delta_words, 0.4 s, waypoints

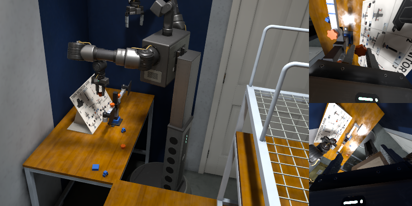R -98 532 1950, 0 100 0, 77 0 64, 110. L -302 966 1743, 0 100 0, -93 0 37, 32. Base. Camera 2013, 4 50 86, 100 -7 0

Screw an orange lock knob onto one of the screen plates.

R right 0 L right 81 up 9 away 133 ccw 6 close 32 B500500500
